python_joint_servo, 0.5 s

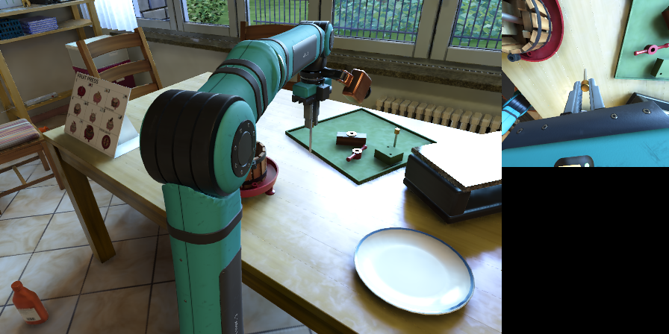R joints -33 2 92 0 84 113, 585 342 1004, 1 0 -100, 98 17 1, 14. Camera -28 -317 1431, 44 72 -54, 83 -56 -6
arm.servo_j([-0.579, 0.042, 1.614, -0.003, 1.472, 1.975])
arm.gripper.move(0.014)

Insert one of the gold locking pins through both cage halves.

arm.servo_j([-0.759, -0.095, 1.727, 0.001, 1.501, 2.154])
arm.gripper.move(0.007)
